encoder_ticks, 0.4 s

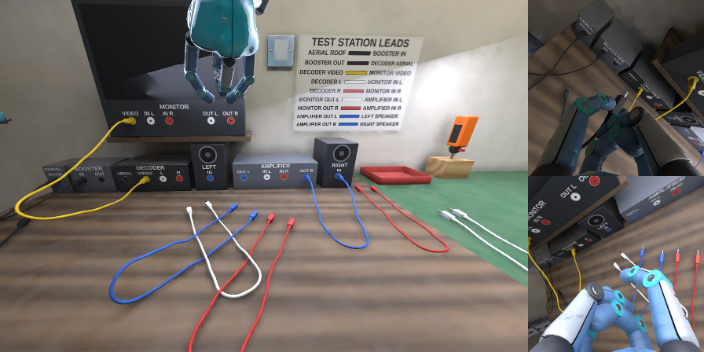R joints 109 28 -79 101 -112 72 80, 478 71 1084, 60 26 -76, -69 -30 -65, 0, tips 0 17 97, 15 0 123, 0 -16 70, -15 0 123. L joints 80 107 -82 117 -106 42 43, 497 491 1049, 70 4 -71, 71 3 70, 0, tips 0 -17 96, 10 0 122, 0 16 70, -10 0 122. Torso joints 428. Base. Head 0 20. Camera 170 0 1061, 94 0 -34, 0 -100 0
3285,2367,1150,3199,772,2871,2956,0,0,17,97,15,0,123,0,-16,70,-15,0,123,2956,3271,1113,3374,846,2521,2537,0,0,-17,96,10,0,122,0,16,70,-10,0,122,428,0,0,2048,2049,2277

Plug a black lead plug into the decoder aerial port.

3285,2367,1150,3199,772,2871,2956,0,0,24,85,15,0,123,0,-17,79,-15,0,123,2880,3102,1089,3237,750,2474,2599,0,0,-23,85,-8,0,112,0,17,78,7,0,111,428,0,0,2048,2049,2277
